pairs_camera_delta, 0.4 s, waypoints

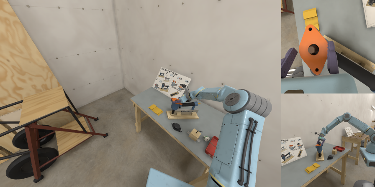R 349 43 843, -45 23 86, 76 -41 50, 72. Camera 1582, 0 -78 -63

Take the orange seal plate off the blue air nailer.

position x=-1 y=+4 z=+2 rotation rx=-0.4 ry=-0.1 rz=+0.2
